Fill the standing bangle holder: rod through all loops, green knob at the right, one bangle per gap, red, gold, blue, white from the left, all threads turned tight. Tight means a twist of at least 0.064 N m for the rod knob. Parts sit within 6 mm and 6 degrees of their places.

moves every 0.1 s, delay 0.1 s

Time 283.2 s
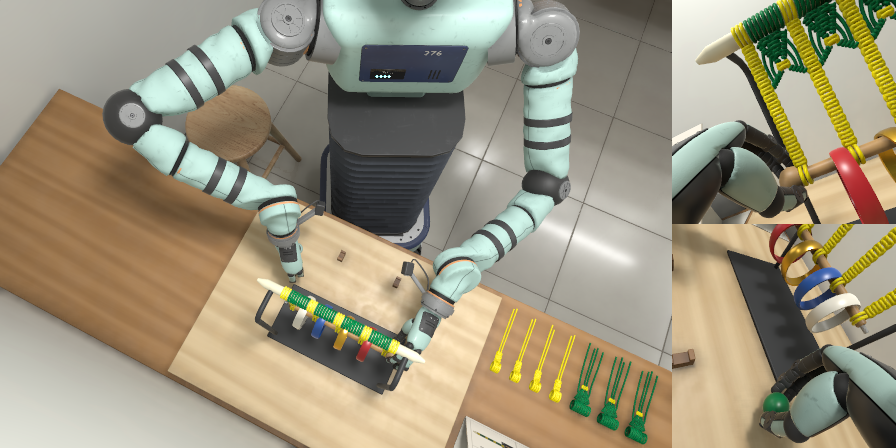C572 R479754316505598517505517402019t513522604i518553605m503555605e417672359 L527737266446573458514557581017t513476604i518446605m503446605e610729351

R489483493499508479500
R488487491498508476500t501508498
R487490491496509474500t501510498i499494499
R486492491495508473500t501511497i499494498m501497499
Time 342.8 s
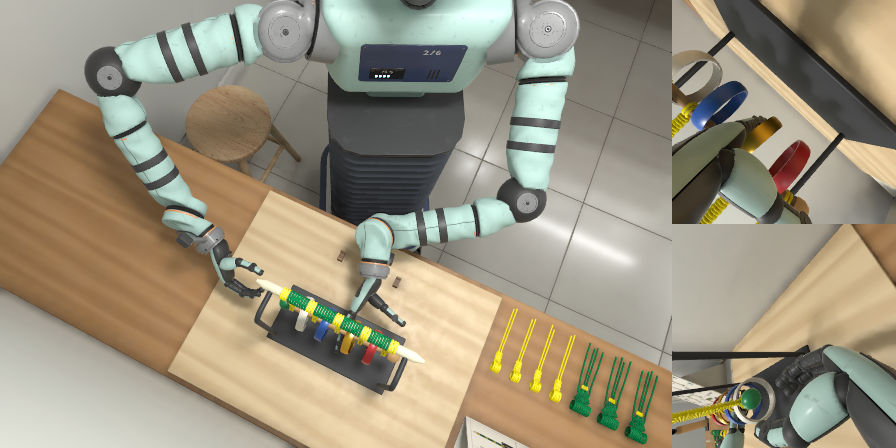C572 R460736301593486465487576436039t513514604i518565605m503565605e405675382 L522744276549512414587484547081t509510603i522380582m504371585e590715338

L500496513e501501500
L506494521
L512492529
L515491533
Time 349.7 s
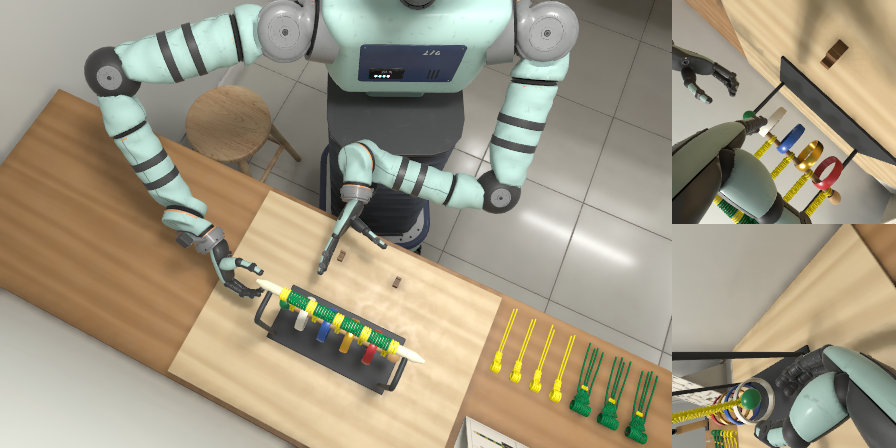C572 R460736301593486465487576436039t513514604i518565605m503565605e405675382 L515737314549513414587484547081t509510603i522380582m504371585e583725346

L527493501e523501498
L525494502e522501499
L521495502e518500499
L515496501
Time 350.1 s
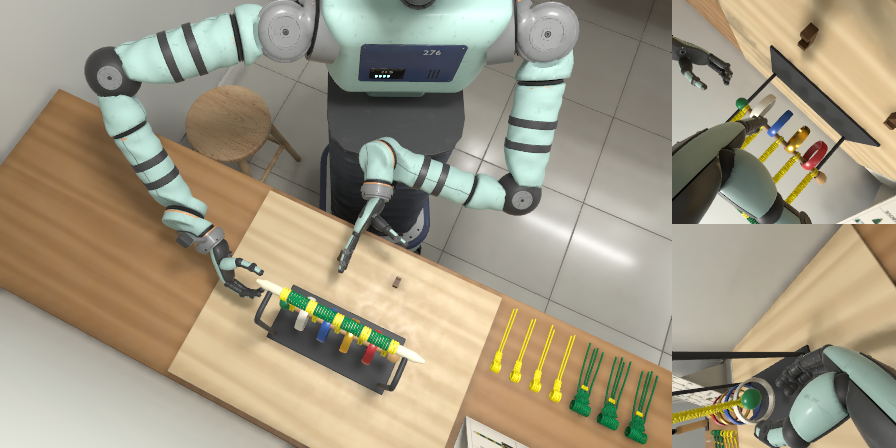C572 R460736301593486465487576436039t513514604i518565605m503565605e405675382 L525735314548513413587484546081t509510603i522380582m504371585e593725345

L510497501
L505497501
hold
hold
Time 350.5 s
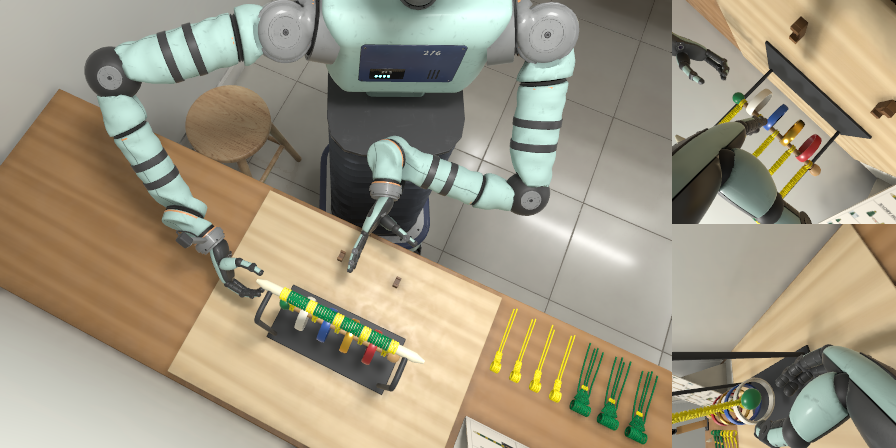C572 R460736301593486465487576436039t513514604i518565605m503565605e405675382 L529734315549512414587484547081t509510603i522380582m504371585e597725345

L501499501
hold
hold
hold
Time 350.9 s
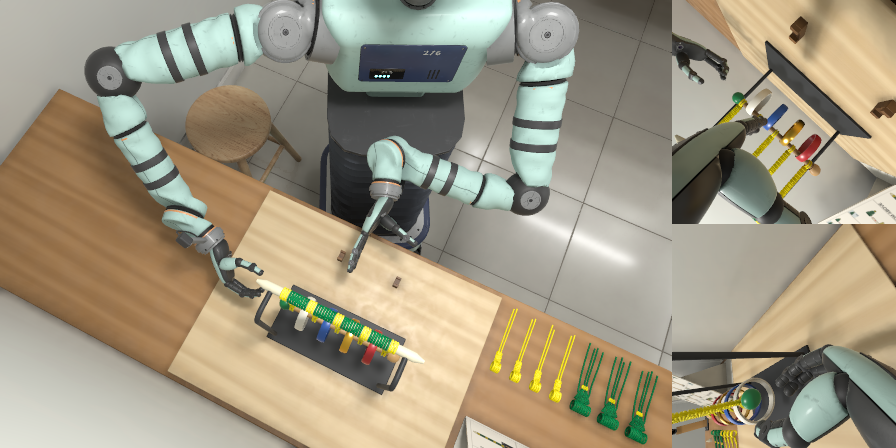C572 R460736301593486465487576436039t513514604i518565605m503565605e405675382 L529734315549512414587484547081t509510603i522380582m504371585e597725345

hold
hold
hold
hold
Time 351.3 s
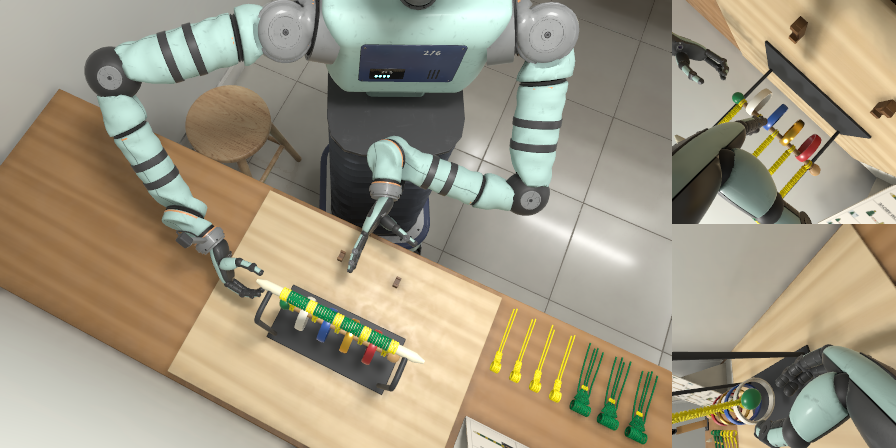C572 R460736301593486465487576436039t513514604i518565605m503565605e405675382 L529734315549512414587484547081t509510603i522380582m504371585e597725345

done
